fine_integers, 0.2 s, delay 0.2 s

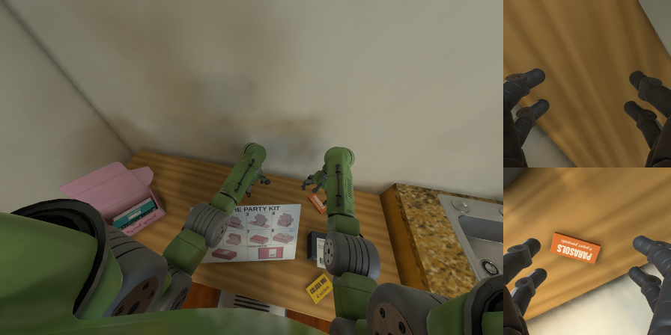R 516 -226 162, 0 0 -100, 57 82 0, 94, tips 19 -55 147, 18 55 147, -18 55 146, -18 -55 147. L 527 75 119, -1 1 -100, -86 52 1, 85, tips 19 50 146, 18 -51 146, -18 -51 146, -18 51 146. Base. Camera 106 11 859, 59 10 -81, 16 -99 0
51635,-22593,16156,9401,29968,17,9382,1854,-5498,14683,1842,5484,14700,-1842,5488,14640,-1842,-5481,14693,52700,7460,11897,-15416,27372,226,8511,1861,5034,14624,1842,-5076,14648,-1842,-5065,14638,-1842,5073,14641,0,0,0

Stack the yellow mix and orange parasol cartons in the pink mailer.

51659,-22695,16114,9404,29983,45,9424,1853,-5517,14680,1842,5521,14696,-1842,5484,14712,-1842,-5519,14689,54966,1119,11462,-13144,28542,124,8549,1859,5059,14623,1842,-5113,14624,-1842,-5099,14636,-1842,5110,14617,-7,22,1
